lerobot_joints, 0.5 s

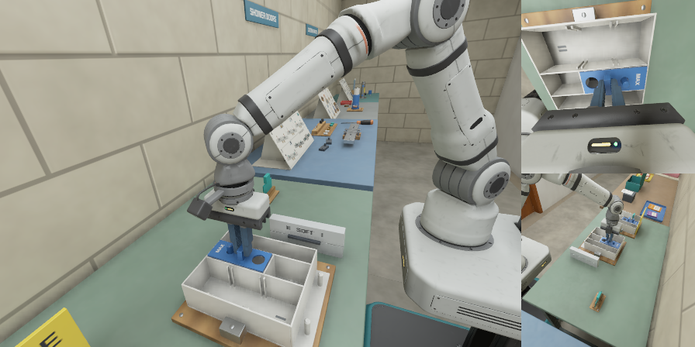R joints -40 28 93 0 59 -50, 486 362 97, 0 0 -100, 100 1 0, 11. Torso joints 424. Camera 276 670 424, 41 -81 -42, -90 -42 -8
{"j1.pos": -40.4, "j2.pos": 28.1, "j3.pos": 92.8, "j4.pos": -0.4, "j5.pos": 59.0, "j6.pos": -49.7, "grip.pos": 10, "t1.pos": 423.8}

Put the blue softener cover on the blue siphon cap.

{"j1.pos": -40.4, "j2.pos": 28.9, "j3.pos": 93.5, "j4.pos": -0.4, "j5.pos": 57.5, "j6.pos": -49.7, "grip.pos": 6, "t1.pos": 423.8}
